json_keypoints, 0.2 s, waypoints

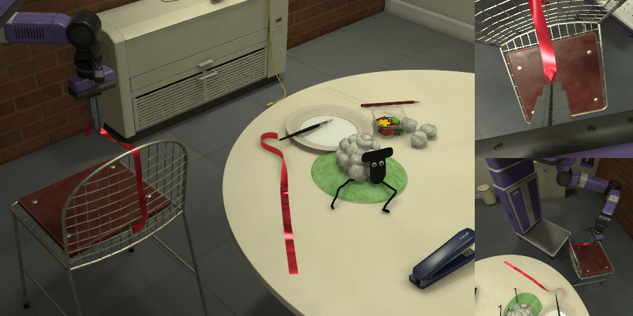R 721 -198 779, 0 1 -100, -71 70 0, 2. Camera -722 -671 1684, 82 6 -57, 7 -100 0
{"arm": {"points": [721.4, -198.8, 898.6, 729.0, -205.9, 778.5, 713.4, -190.5, 778.6]}}

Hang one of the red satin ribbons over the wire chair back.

{"arm": {"points": [715.2, -205.0, 861.3, 724.4, -213.3, 741.3, 706.4, -195.6, 741.3]}}
